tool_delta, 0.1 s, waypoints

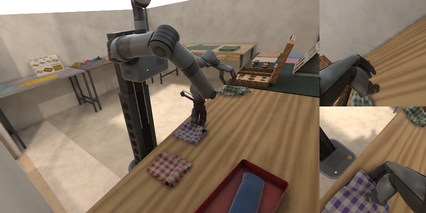R 146 551 771, -33 86 -40, 54 52 67, 39, tips 17 18 123, 26 74 124, 6 75 124, -15 75 121. L 425 415 1036, 18 98 -10, -87 21 44, 28, tips 17 -24 124, 26 -69 125, 6 -69 124, -15 -69 121. Base. Camera 1379, -5 47 88, 99 11 0

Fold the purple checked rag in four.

R500503497497500500501t500500500i500501500m500501501r500500500 L500500500500500500501t500500500i500500500m500500500r500500500 B500500500
